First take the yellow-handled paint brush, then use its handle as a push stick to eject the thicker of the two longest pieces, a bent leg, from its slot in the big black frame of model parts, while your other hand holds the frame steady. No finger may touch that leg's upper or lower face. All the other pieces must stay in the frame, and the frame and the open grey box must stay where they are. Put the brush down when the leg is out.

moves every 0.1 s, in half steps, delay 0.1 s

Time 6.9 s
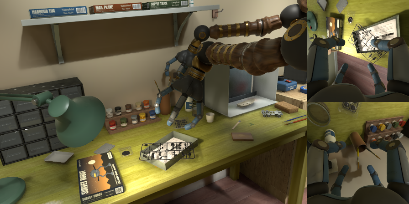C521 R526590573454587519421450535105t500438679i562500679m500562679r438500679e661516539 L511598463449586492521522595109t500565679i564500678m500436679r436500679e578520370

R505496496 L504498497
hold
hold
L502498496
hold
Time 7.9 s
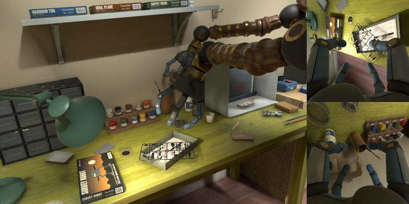C521 R525590574454587520421450535090t500446679i555500679m500555679r445500679e660515539 L511598462449586492521522595095t500557679i558500679m500443679r442500679e578520369

R490508511504500502500t500513500i488500500m500488500r512500500 Lt500488500i489500500m500512500r512500500
R490510511t500513500i488500500m500488500r512500500 Lt500487500i489500500m500512500r512500500
R490512511503502499500t500513500i488500500m500488500r512500500 Lt500487500i488500500m500512500r512500500
R487512512503502499500t500513500i488500500m500488500r512500500 Lt500487500i488500500m500512500r512500500
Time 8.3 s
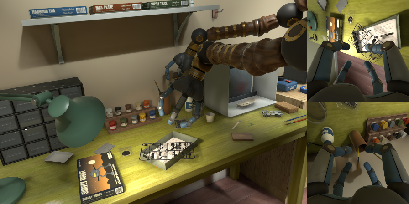C521 R523593576454586522421449534060t500462679i541500679m500541679r459500679e656514539 L511598462449586492521522595065t500542679i544500679m500457679r456500679e578520369

R487512512t500512500i488500500m500488500r512500500 Lt500494500i488500500m500512500r512500500
R489510512t500506500i488500500m500488500r512500500 Lt500495500i495500500m500505500r505500500
R490510511t500502499i497500499m500497499r503500499 Li495500500m500505500r505500500
R491510509t500517491i478500488m500478488r522500488 Lt500494498i494500498m500506498r506500498
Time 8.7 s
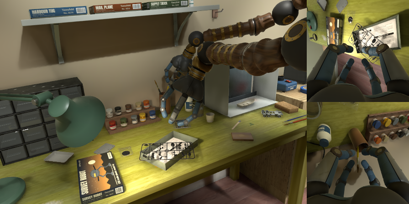C521 R520596580455586523421449534032t500477679i528500679m500528679r472500679e651511538 L511598462449586492521522595042t500530679i532500679m500469679r469500679e578520369

R492508512t500502500i497500500m500497500r503500500 Lt500487494i482500492m500518492r518500492
R493508510t500510495i485500493m500485493r515500493 Lt500497498i496500498m500504498r504500498
R494508508t500518487i472500480m500472480r528500480 Lt500504502i503500502m500496502r496500502
R494506508502500501500t500494502i505500503m500505503r495500503
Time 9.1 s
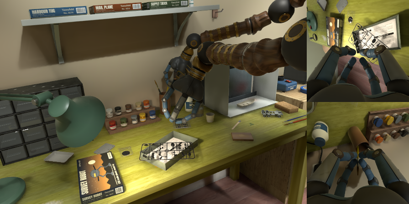C521 R517599582455586523421449534013t500484676i517500675m500517675r483500675e646508538 L511598462449586492521522595020t500520675i520500674m500481674r481500674e578520369

R494506508t500490506m500511507 Lt500505502
R495506506t500490506
R496504507
R497504505
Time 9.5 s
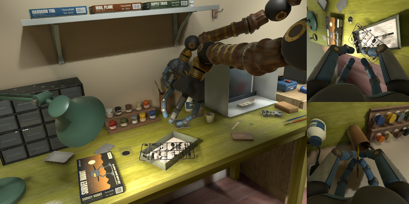C521 R515601584454586523421449534021t500479678i520500678m500520678r480500678e642505537 L511598462449586492521522595037t500528679i528500679m500472679r472500679e578520369

R497504505i501500501r499500501
R496502503
R498500504
R501502503
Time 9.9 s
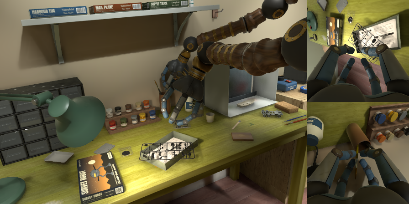C521 R513603586454586523421449534023t500478679i522500679m500521679r478500679e638503536 L511598462449586492521522595037t500529679i528500679m500472679r472500679e578520369

R500500500
R500498500
hold
R504496497
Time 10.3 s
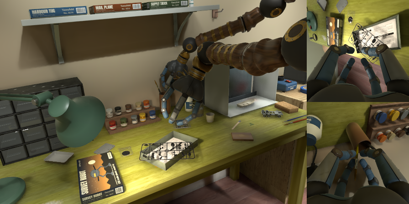C521 R513604587454586523421449534023t500478679i522500679m500521679r478500679e635501535 L511598462449586492521522595037t500529679i528500679m500472679r472500679e578520369

hold
hold
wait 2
R507496495
R507494495
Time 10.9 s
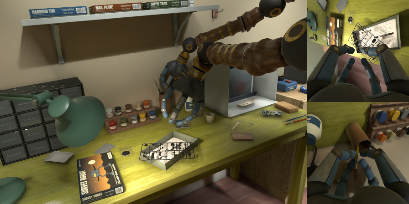C521 R513604587454586523421449534023t500478679i522500679m500521679r478500679e634501535 L511598462449586492521522595037t500529679i528500679m500472679r472500679e578520369

hold
hold
hold
R508500493
R510502489t500503500i497500500m500498501r503500500
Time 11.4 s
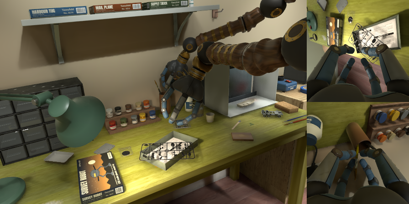C521 R513604587454586523421449534023t500478679i522500679m500521679r478500679e635502535 L511598462449586492521522595037t500529679i528500679m500472679r472500679e578520369

Rt500505500i495500500m500496501r505500500
Rt500506500i494500500m500495500r506500500
Rt500506500i494500500m500494500r506500500
Rt500506499i494500499m500493499r506500499
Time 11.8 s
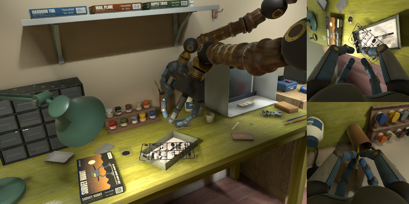C521 R514604586454586523421449534016t500483679i518500679m500518680r482500679e637503535 L511598462449586492521522595037t500529679i528500679m500472679r472500679e578520369

Rt500506499i494500499r506500499
Rt500505500i494500500m500494500r506500500
Rt500501500i499500499m500498499r501500499
Rt500503497i495500496m500493495r506500496
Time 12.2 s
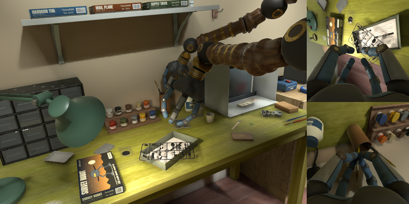C521 R514604586454586523421449534006t500488679i513500680m500514680r487500680e637503535 L511598462449586492521522595037t500529679i528500679m500472679r472500679e578520369

Rt500506495i490500493m500488492r511500492
R506494496t500508495i488500493m500487492r513500492 Lt500498500i498500500m500503500r502500500
R514476498502502501500r511500494 Lt500492500i492500500m500508500r508500500
R525458499504502502500e546516524 Lt500488500i488500500m500512500r512500500
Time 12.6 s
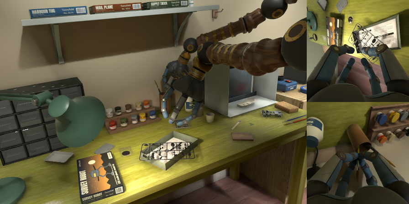C521 R514604586454586523421449534004t500489678i512500678m500512679r488500678e637503536 L511598462449586492521522595036t500528679i528500679m500472679r472500679e578520369

R533442497507504504500 Lt500488500i488500500m500512500r512500500
R537432494509504505500r510501494 Lt500498499i496500498m500505498r504500498
R541430481514506507500 Lt500495497i491500495m500510495r509500495
R544432466521510508500 Lt500499499i499500499m500502499r502500499
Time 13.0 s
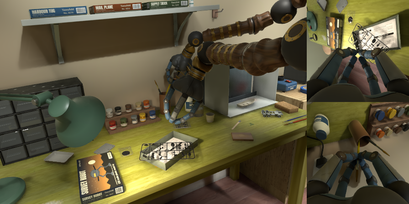C521 R520593586453584528423445534004t500489678i512500678m500512678r488499678e652510540 L511598462449586492521522595013t500516679i516500679m500484679r484500679e578520369

R545436451524512510500 Lt500495499i495500499m500505499r505500499
R544438444523512512500e559550456 Lt500495498i493500497m500507497r507500497
R543450437518508509500 Lt500494497i490500495m500510495r510500495
R542462436513506505500 Lt500502502i502500502m500498502r498500502
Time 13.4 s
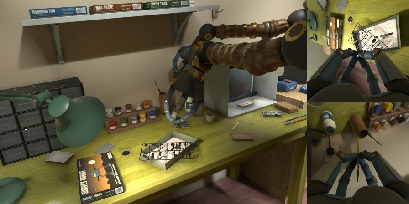C521 R530578577450574544430435530004t500489678i512500678m500512678r488499678e669523533 L511598462449586492521522595005t500513677i512500677m500488677r488500677e578520370

R535478439 Lt500502501i502500501m500499501r498500501
R526488448 Lt500500501i500499500m500501500r500499500
R516496463 Lt500501500i501500500m500499500r499500500
Lt500498499i496500498m500504498r504500498
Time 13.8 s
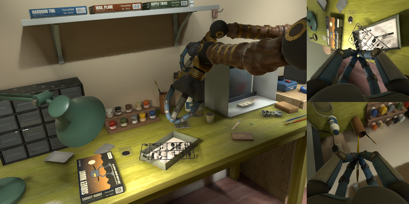C521 R537572565449570549432432528004t500489678i512500678m500512678r488499678e677530523 L511598462449586492521522595007t500514678i513500677m500488678r487500678e578520370

R504498497 Lt500495497i492500496m500508495r508500496
Lt500493497i490500495m500511494r510500495
Lt500497499i495499498m500506497r505499498
Lt500500501i500499500m500501500r501499500
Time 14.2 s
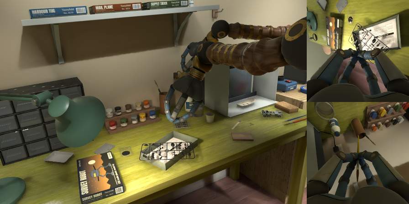C521 R538572563449571550432432528004t500489678i512500678m500512678r488499678e678531521 L511598462449586492521522595003t500512677i511501676m500489677r489501677e578520370

Lt500502502i502499502m500497502r498499502
R500500500 Lt500499499i499500499m500502499r501500499
R500502500 Lt500500501i501500501m500498501r499500501
Ri490499494m499489494r509502495
hold
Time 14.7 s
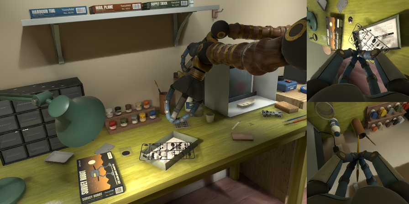C521 R538573563450571550432432528004t500489678i512500678m500512678r488499678e677531522 L511598462449586492521522595007t500514679i513500678m500487678r487500678e578520370

hold
R481490475499496497500t500512492i483499489m499482489r516501490e476486521 Lt500500499
R461482449497492492500t500528479i462499469m499461468r538501469e450474533
R447478432497490487500t500542461i446500440m499444438r554501440e430464532
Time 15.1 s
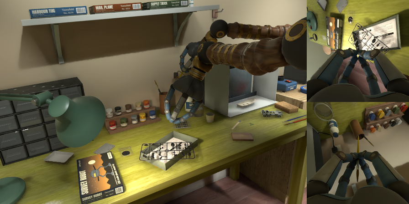C521 R535572560450572548431433527003t500489678i511500677m500512678r489500678e676530523 L511598462449586492521522595008t500514679i514500679m500486679r486500679e578520370

R440476424496486487500t500546453i443500427m499441425r558501427e420458529 L499498497
R437476421494486486500m499441424e415454522
R437474421496486487500t500543455i445502431e410452514
R438472419496486487500t500543456m500440423 L504496497
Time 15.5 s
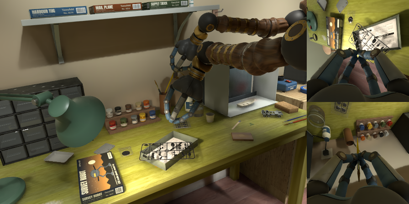C521 R521568543453578542422442522000t500492676i509499676m500512678r490501677e660522528 L511598462449586492521522595008t500514679i514500679m500486679r486500679e578520370

R439474422494486486500t500542457r557500427
R439474422494486486500
R439474422496486487500
R440474420496484487500m498440422r557499427e409438476 L501498498
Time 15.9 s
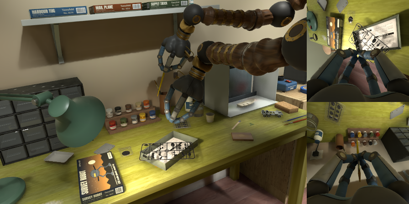C521 R507563526458584534414451515000t500493675i509499676m501512678r490501677e641512527 L511598462449586492521522595008t500514679i514500679m500486679r486500679e578520369

R443476417494484486500e410436470
R450478414494486486500e416442457
R457482408496486487500e424446447
R467484407496486487500 L504496497501502503500
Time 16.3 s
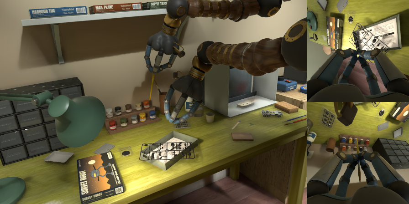C521 R495559507465590527408462507000t500493675i508499675m501512678r490501677e622499520 L511598462449586492521522595008t500514679i514500679m500486679r486500679e578520369

R475486404494486486500t500541459i445502432m498440421
R484490400494484486500 L503498499500500500500
R489492398496484487500
R493496400495486488500
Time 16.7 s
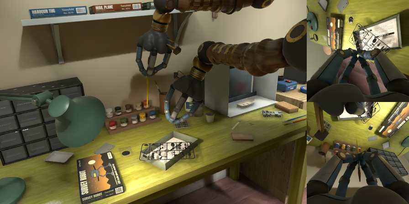C521 R490557484473594521404473497000t500493675i509499676m501512678r490501677e609490507 L511598462449586492522522595008t500514679i514500679m500486679r486500679e578521369

R494496402495488488500
R496496411495488488500i445503432m498439419r557499426
R498496420497488489500
R500498439497492492500
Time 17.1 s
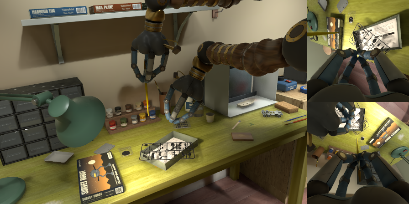C521 R488557463480597515402482489000t500493675i509500676m501512678r490501677e601482491 L511598462449586492522522595008t500514679i514500679m500486679r486500679e578520369

R502498456496494494500
R505498478
hold
Rt500540460i445503433m498439417r558499425
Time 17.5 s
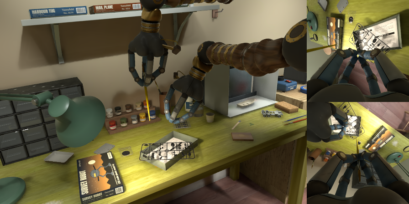C521 R488557455484598513402486485000t500493675i508500675m501513678r490501677e598477481 L511598462449586492522522595008t500514679i514500679m500486679r486500679e578520369

hold
hold
hold
hold
R505496503
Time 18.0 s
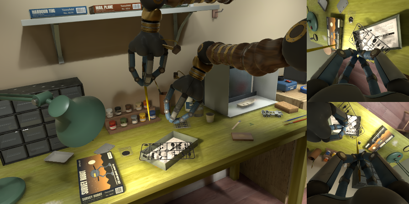C521 R488557455483598513402485485000t500493675i508500675m500513678r490501677e598477481 L511598462449586492522522595008t500514679i514500679m500486679r486500679e578520369

Rt500539461i446503434m498439415r558499424 L504498502
hold
hold
hold
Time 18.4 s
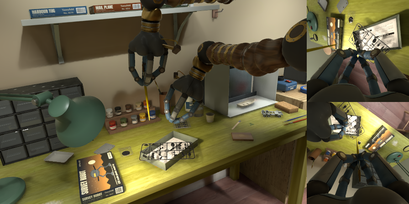C521 R488557455483598513402485485000t500494675i508500675m500513678r490501677e598478482 L511598462449586492522522595008t500514679i514500679m500486679r486500679e578520369

R504500500t500539463i446504435 L503500499
R504510500e493498492 L504512500e495510504
R506524501e494516495 L504526500e494526504
R505538503m498438413r558498423e496530491 L502538501e495538504
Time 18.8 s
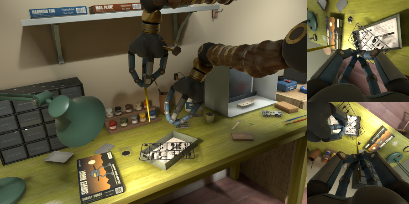C521 R488559455483598513402485485000t500494674i508500675m500513678r490502677e598478482 L511600462449586492522521595008t500514679i514500679m500486679r486500679e578521369

R504548502e497534485 L502548501e498540508
R504548502e497532485 L504548502e501540507
R506540501t500539460i447497431m499437415r556504429e497532489 L504540502e499538506
R506534501i448495432m502441427r557503427e496532491 L503536499e497536505
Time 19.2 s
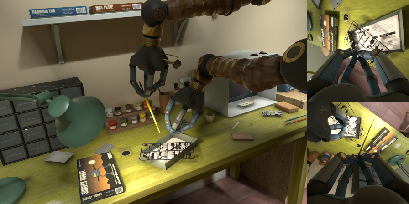C521 R488570455483598513402485485000t500497673i504506673m495511676r490496676e598487481 L511610462449586492522522595008t500514679i514500679m500486679r486500679e579530369

R506532501i452492437r557505427e496530491 L503532499e495536504
R506496501t500536462i467492457m523444433r557504428e496496491 L502498501e495502504
Ri469492458e497474489 Le496480507
Rt500536461i469492457m525445432
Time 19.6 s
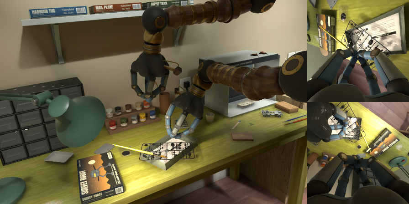C521 R487572455483598513402485485000t500500672i487508662m475508672r489495676e598493482 L510613462449586492522521595008t500514679i514500679m500486679r486500679e579537369

Rt500536462i467493456m525444431r560506426 L507504499
R504500502i468493456
Rm525445431r559506426
Rt500534464i470492459m525446436r557507431
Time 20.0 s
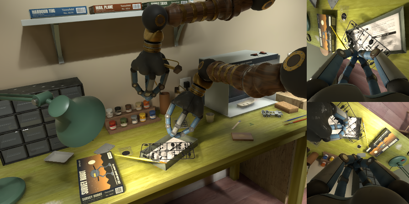C521 R488573455483598513402485485000t500503671i485508660m473504670r491491675e598491481 L511614462449586492522522595008t500514679i514500679m500486679r486500679e579535369

Rt500527473i476491470m526451448r552510442
Rt500524478i481491477m526456457r548510451
Rt500520482i486491483m525460465r543510459
Rt500516486i492491489m524466473r537511467
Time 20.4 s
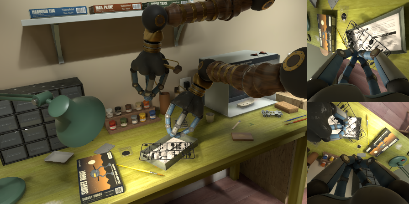C521 R488573455483598513402485485000t500503671i485507660m473504671r492490676e598491481 L511614462449586492522522595008t500514679i514500679m500486679r486500679e579535369

R505494507498498504500t500513488i496494493m519469477r532506472 L503498495499506502500t500505500i505500500m500495500r495500500
R507486517495494511500t500497497i516495506m518487492r511505489 L502500483499516502500
R510482528488490519500t500475505i541495516m519516506r484505501 L501500471498524504500
R513478536486488522500t500468507i550495518m519530510r473506504 L499498466497532505500e499496436
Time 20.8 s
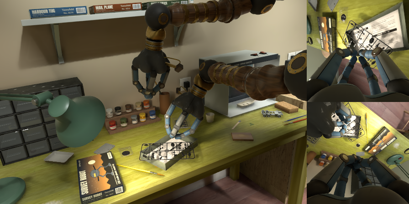C521 R488571457478597510404480483000t500501670i488506658m474503670r490487676e600495487 L511614459448585496529522593016t500518679i517500678m500483679r483500679e579535366

R517478538485486524500t500469508i546495519m516531510 L498498465497534505500e492488433
R519480537485486526500t500487502i523495508m507520505r486509503 L494498463497534505500e489480434
R522482536485486526500i506496503m506507501 L489498465498536504500
R523484534483486525500t500501499i500498502r500505500 L485496468496536503500
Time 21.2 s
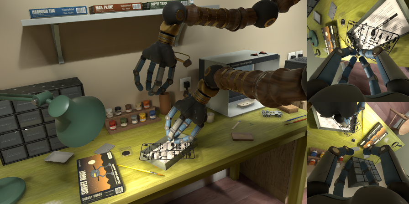C521 R491566465460592496411460477042t500470678i535500677m494532679r466497680e613509507 L510614452444583509551526582018t500519679i519500679m500482679r482500679e579533351

R527486532483486525500t500499501i498500501m503500500r501501500 L481494470495534504500
R530488533485486526500t500499501m502499500r502500500 L479494471497534505500e470458449
R533492532485486526500 L476492472498536504500
R536494530485486526500i498501500 L473490473498536504500
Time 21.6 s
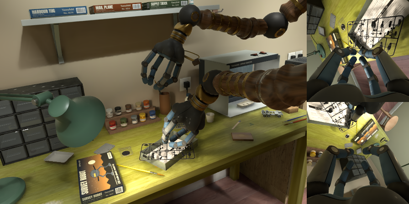C521 R495563471445581481423441474043t500470678i534499678m498532679r467500680e630522517 L505613446445581521570530565018t500519679i519500679m500481679r481500679e575526337

R539494529485486526500r501500499 L472488477498536504500
R541496530485484526500m501500499 L470488476498534504500e456438471
R539496529485484526500i499500501 L470488476498534504500e451430477
R539496529485486526500m501500500r501500500 L471490478495536504500
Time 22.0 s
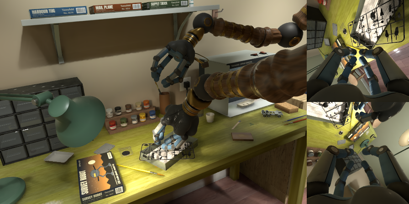C521 R503561477433566465439425474042t500470678i532500678m499531679r468500679e649534521 L499611441450580534583534544018t500519679i519500679m500481679r481500679e568514328

R538496526484488523500m501499500 L472490479495534504500
R534498522487488520500i499500500 L474490480498530504500
R528498519489490517500e535514502 L478490482499526502500
R522498514491492513500 L485492486499520502500
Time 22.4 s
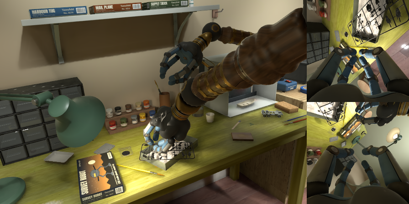C521 R510560482427550453455414477042t500470678i531500679m500531679r469500679e663542519 L492609436456579544590538522018t500519679i519500679m500481679r481500679e560500324

R514498512494496508500 L492494494499512502500
L497496496
R504498500
hold
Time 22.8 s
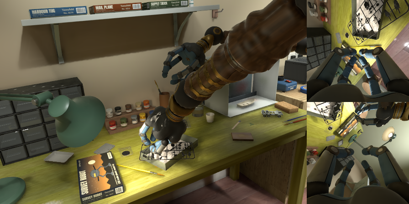C521 R512560483426545450460411479042t500470678i531500679m500531679r469500679e668544518 L490608435459579546591539514018t500519679i519500679m500481679r481500679e555493324

hold
hold
R504498502 L504498502
hold
L504498502
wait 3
R504506502e494504504 L504506502e490500511
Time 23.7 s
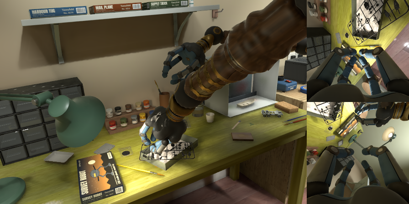C521 R512560483426545450460411479042t500470678i531500679m500531679r469500679e668544518 L491608435459579546591539515018t500519679i519500679m500481679r481500679e555493324

R504522502e494520504 L504522502e490514511
R503536499e494534504 L502536501e494534508
R503546499e495540502 L502546501e498546508
R502548501e497540501 L502548501e500548509
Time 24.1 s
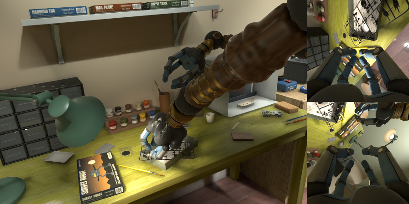C521 R512566483426545449460411479042t500470678i531500679m500531679r469500679e668548518 L491615435459579546591539515018t500519679i519500679m500481679r481500679e555497325

R504544502e496538503 L504544502e498544508
R504538500e495538504 L504536502e496540507
R504540500e494538504 L504538502e496540507
R504538502e494538504 L503538499e496540507
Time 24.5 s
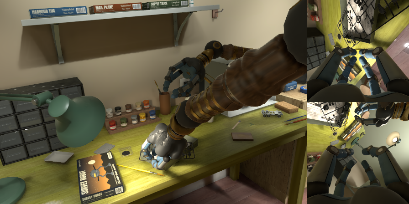C521 R512576483426545449460411479042t500470678i531500679m500531679r469500679e668557518 L491625435459579546591539515018t500519679i519500679m500481679r481500679e555507325

R502538501e494538504 L503538499e496540507
R502532501e493536505 L502532501e495536504
R504520502e494530508 L502520501e492524503
Le494508504
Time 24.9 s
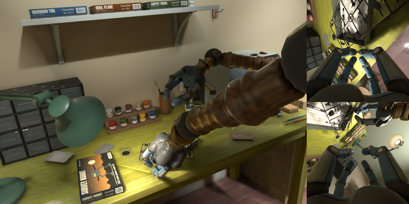C521 R512584483426545450460411479042t500470678i531500679m500531679r469500679e668566518 L491633435459579546591539515018t500519679i519500679m500481679r481500679e555516325

hold
hold
hold
R503500499
L502500501t500502500i502500500m500498500r498500500
